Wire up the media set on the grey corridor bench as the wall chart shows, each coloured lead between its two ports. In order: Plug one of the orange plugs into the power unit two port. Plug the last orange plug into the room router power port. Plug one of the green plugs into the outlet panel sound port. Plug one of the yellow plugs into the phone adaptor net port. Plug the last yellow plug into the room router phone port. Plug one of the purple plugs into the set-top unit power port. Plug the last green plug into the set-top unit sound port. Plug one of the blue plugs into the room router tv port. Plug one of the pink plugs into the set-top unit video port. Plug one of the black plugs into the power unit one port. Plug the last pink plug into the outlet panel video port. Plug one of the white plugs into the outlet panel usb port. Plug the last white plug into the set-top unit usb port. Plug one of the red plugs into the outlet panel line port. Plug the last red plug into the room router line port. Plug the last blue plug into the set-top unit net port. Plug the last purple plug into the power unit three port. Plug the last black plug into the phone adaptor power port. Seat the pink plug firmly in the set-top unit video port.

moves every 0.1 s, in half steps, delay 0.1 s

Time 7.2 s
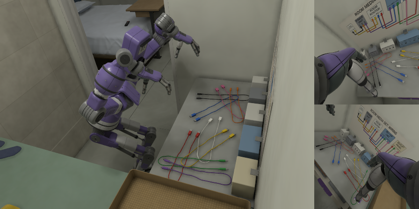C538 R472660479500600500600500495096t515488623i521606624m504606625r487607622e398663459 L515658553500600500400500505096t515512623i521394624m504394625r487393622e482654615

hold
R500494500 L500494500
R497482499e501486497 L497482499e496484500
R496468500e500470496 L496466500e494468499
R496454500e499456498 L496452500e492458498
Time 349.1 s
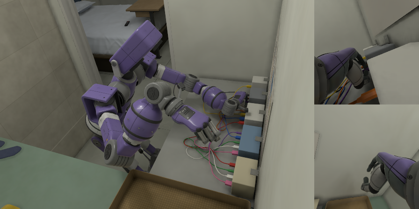C538 R518640376540589477554457428010t517529607i518565608m507543574r490541566e437665394 L597742536547581536468554422000t516464606i518443609m507455563r490457556e517706554

hold
hold
L503500497
L498498501
L499498503
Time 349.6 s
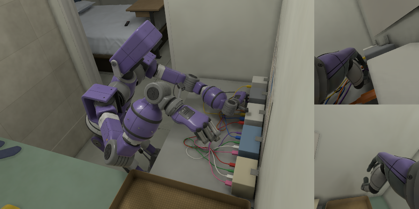C538 R518640376540589477554457428010t517529607i518565608m507543574r490541566e437665394 L597742536547581536467553422000t516464606i519443609m507455563r490457556e517707555

hold
L500498500
hold
hold
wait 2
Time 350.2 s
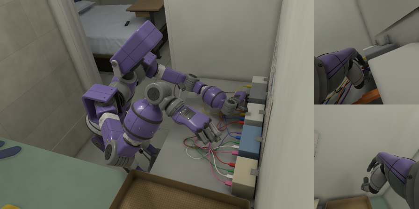C538 R518640376540589477554457428010t517529607i518565608m507543574r490541566e437665394 L597741536547581536467553422000t517464606i519444609m507455563r490457556e517707556

L498498501
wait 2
L500498500t504487493i503514491
L502498499t501495498i501505497
Lt500501500i500499500
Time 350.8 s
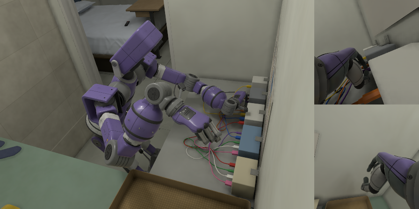C538 R518640376540589477554457428010t517529607i518565608m507543574r490541566e437665394 L597741536547581536467553422000t517464606i518444609m507455563r490457556e517707556

Lt500501500
Lt500502500i500498500
Lt501503501i500497500
Lt500506500i499492500m500500502r500501501
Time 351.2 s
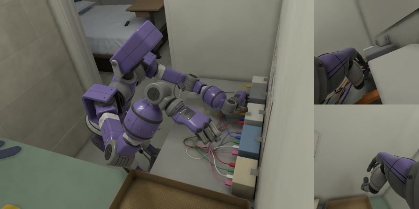C538 R518640376540589477554457428010t517529607i518565608m507543574r490541566e437665394 L597741536547581536467553422003t517467607i519442609m507455563r490457556e517707556

Lt501508501i499493499m500501506r500502505
Lt500504500m500502507r500503507
Lt500500499m500501507r500502507
Lt500498499m500500505r500501505
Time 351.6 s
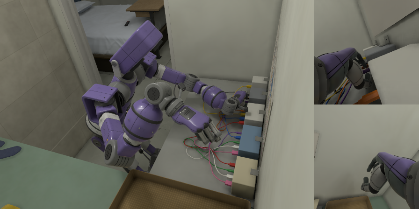C538 R518640376540589477554457428010t517529607i518565608m507543574r490541566e437665394 L597741536547581536467553422012t517473607i518435608m507457570r490460563e517707556

Lm500499504
hold
Lr500500501
hold
L497498499
L487478490
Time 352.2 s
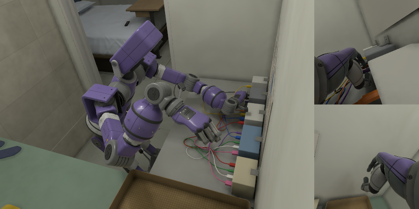C538 R518640376540589477554457428010t517529607i518565608m507543574r490541566e437665394 L597741536547581536467553422011t517471606i518435608m507456574r490460566e517707556

L476458484500502500500e507488517
L470452487496512502500e505488542
L471458497494524502500e499492568
L473468507492534506500e493494586
